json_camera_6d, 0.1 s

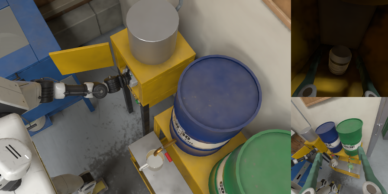R 103 495 687, 45 -51 73, 81 57 -10, 124. L 33 -156 1594, 83 -37 43, 52 79 -32, 121. Camera 2281, -2 -37 -93
{"right": {"position": [0.103, 0.495, 0.687], "rotation": [0.369, -0.637, -0.677, 0.813, 0.574, -0.097], "gripper": 0.124}, "left": {"position": [0.033, -0.156, 1.594], "rotation": [0.219, -0.488, -0.845, 0.519, 0.791, -0.322], "gripper": 0.121}}

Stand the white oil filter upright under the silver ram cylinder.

{"right": {"position": [0.102, 0.495, 0.687], "rotation": [0.369, -0.637, -0.677, 0.813, 0.574, -0.097], "gripper": 0.124}, "left": {"position": [0.033, -0.156, 1.593], "rotation": [0.220, -0.487, -0.845, 0.519, 0.792, -0.321], "gripper": 0.124}}
